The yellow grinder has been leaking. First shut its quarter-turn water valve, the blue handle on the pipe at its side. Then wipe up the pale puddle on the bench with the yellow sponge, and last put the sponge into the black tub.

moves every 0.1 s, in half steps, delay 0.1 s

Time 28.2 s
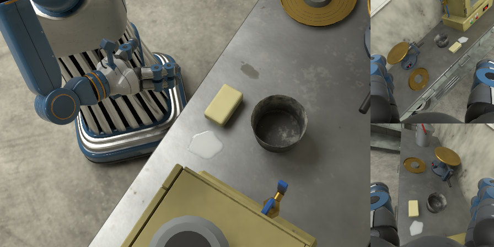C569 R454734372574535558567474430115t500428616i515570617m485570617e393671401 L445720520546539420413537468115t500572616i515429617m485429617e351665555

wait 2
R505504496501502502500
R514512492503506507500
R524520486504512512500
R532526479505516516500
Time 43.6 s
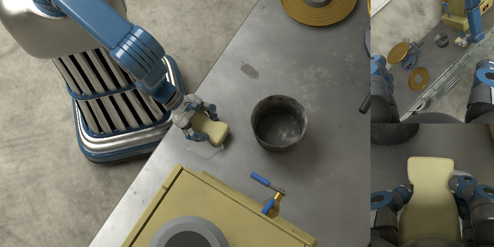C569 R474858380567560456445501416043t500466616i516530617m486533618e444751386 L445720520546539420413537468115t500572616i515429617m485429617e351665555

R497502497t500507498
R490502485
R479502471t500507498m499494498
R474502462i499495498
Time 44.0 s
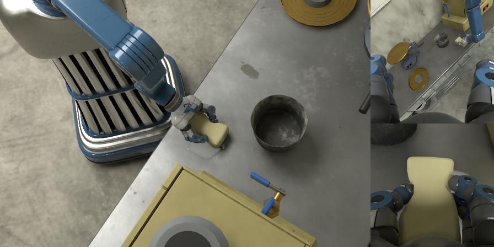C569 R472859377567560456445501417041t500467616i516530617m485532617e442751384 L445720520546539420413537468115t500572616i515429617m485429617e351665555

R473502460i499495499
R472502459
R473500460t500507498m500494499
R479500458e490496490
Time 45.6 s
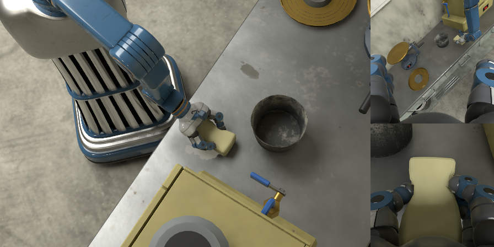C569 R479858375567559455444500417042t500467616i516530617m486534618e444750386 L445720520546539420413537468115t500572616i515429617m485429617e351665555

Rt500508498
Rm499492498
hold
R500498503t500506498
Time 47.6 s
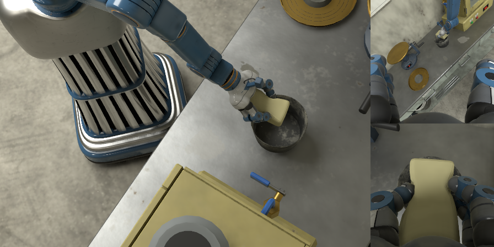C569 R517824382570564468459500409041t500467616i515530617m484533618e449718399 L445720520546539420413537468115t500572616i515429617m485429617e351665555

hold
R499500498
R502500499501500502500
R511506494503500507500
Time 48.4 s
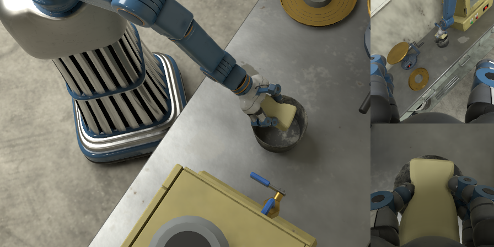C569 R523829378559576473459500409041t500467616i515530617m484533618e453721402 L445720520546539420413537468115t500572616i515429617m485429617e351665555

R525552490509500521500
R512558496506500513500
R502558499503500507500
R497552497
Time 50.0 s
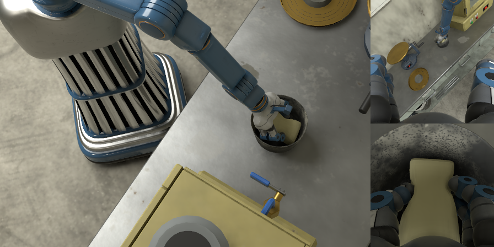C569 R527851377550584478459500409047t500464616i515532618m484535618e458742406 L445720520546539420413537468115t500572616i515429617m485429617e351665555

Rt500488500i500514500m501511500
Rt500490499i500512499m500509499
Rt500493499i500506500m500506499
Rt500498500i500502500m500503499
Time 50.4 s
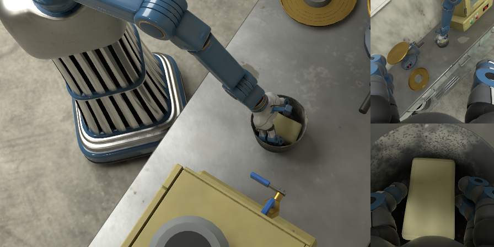C569 R527851377550584478459500409071t500452616i515546617m485546618e458742406 L445720520546539420413537468115t500572616i515429617m485429617e351665555

R498496501t500501500
R496480501t500501500m500501500
R494460502t500503500i500497500m500498500
R493446503t500501500i500499500m500499500
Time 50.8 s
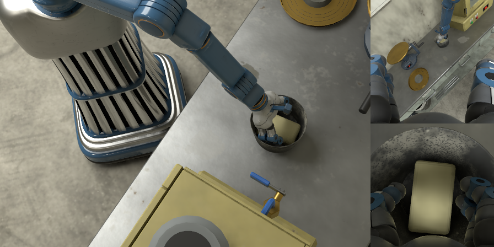C569 R526846377550584478459500409071t500452616i515546618m485547617e458737405 L445720520546539420413537468115t500572616i515429617m485429617e351665555

R493438503
R487434506499500498500i500501500
R479432509499500496500
R466430515497500490500
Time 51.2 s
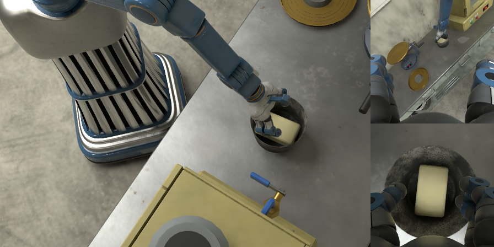C569 R523832378551583477459500409070t500453616i515545618m485546617e455723405 L445720520546539420413537468115t500572616i515429617m485429617e351665555

R452430520492500483500e465422485
R445432524489500480500e462428487
R443436528491500479500e460438486
R446444523492500481500
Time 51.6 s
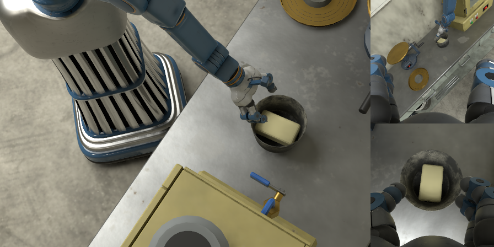C569 R512817384562573472459500409070t500453616i515546618m485546617e446707401 L445720520546539420413537468115t500572616i515429617m485429617e351665555

R457452519493500482500
R467468513494500487500
R479478509495500491500
R490488503
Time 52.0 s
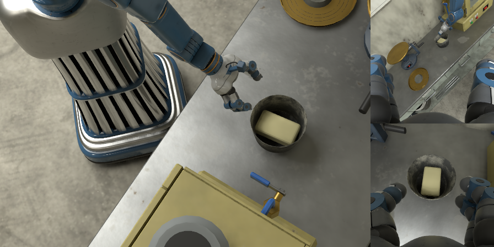C569 R504809387570565469459500409070t500453616i515546618m485546617e441701400 L445720520546539420413537468115t500572616i515429617m485429617e351665555

hold
hold
hold
hold
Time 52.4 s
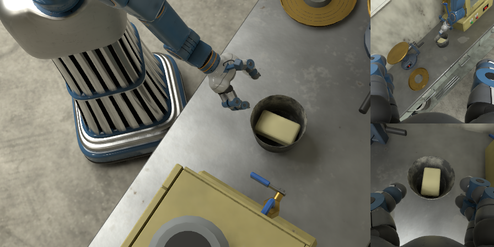C569 R504809387570564469459500409070t500453616i515546618m485546617e441700400 L445720520546539420413537468115t500572616i515429617m485429617e351665555

hold
hold
hold
hold
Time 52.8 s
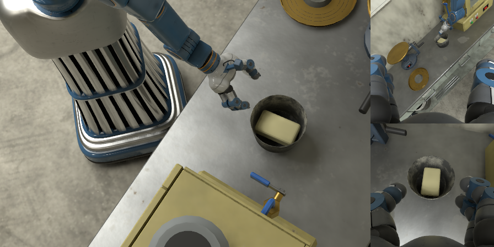C569 R504809387570564469459500409070t500453616i515546618m485546617e441700400 L445720520546539420413537468115t500572616i515429617m485429617e351665555

hold
hold
hold
hold
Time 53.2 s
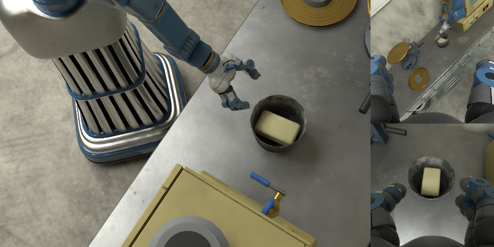C569 R504809387570564469459500409070t500453616i515546618m485546617e441700400 L445720520546539420413537468115t500572616i515429617m485429617e351665555

hold
hold
hold
hold
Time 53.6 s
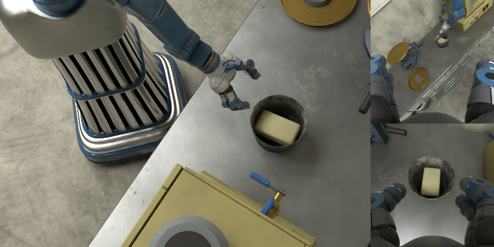C569 R504809387570564469459500409070t500453616i515546618m485546617e441700400 L445720520546539420413537468115t500572616i515429617m485429617e351665555

done
